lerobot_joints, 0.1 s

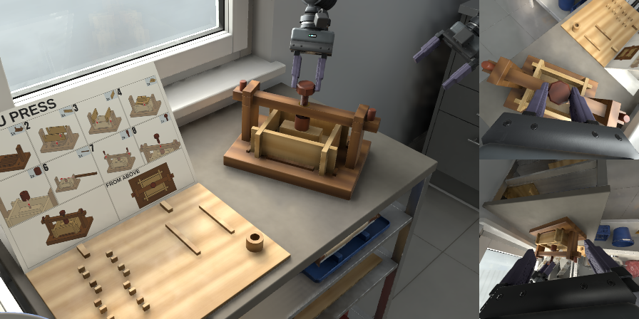R joints -14 46 -12 97 -60 3 -19, 309 -234 199, 14 74 -66, -95 -9 -30, 94. L joints 76 -6 -132 62 -77 22 118, 371 105 210, -41 35 -84, 64 76 0, 42. Torso joints 697. Base. Camera -453 725 756, 70 -38 -60, -47 -88 2
{"right_j1.pos": -14.4, "right_j2.pos": 46.2, "right_j3.pos": -12.1, "right_j4.pos": 97.2, "right_j5.pos": -60.0, "right_j6.pos": 2.8, "right_j7.pos": -19.1, "right_grip.pos": 100, "left_j1.pos": 76.1, "left_j2.pos": -6.3, "left_j3.pos": -131.7, "left_j4.pos": 61.6, "left_j5.pos": -76.7, "left_j6.pos": 22.2, "left_j7.pos": 118.1, "left_grip.pos": 45, "t1.pos": 697.2, "forward.pos": 0.0, "left.pos": 0.0, "turn_left.pos": 0.0}

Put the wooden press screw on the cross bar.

{"right_j1.pos": -14.5, "right_j2.pos": 46.3, "right_j3.pos": -12.1, "right_j4.pos": 97.2, "right_j5.pos": -60.0, "right_j6.pos": 2.9, "right_j7.pos": -19.1, "right_grip.pos": 100, "left_j1.pos": 76.8, "left_j2.pos": -8.6, "left_j3.pos": -133.8, "left_j4.pos": 63.2, "left_j5.pos": -76.5, "left_j6.pos": 20.0, "left_j7.pos": 113.5, "left_grip.pos": 35, "t1.pos": 697.0, "forward.pos": 0.0, "left.pos": -0.1, "turn_left.pos": 0.0}
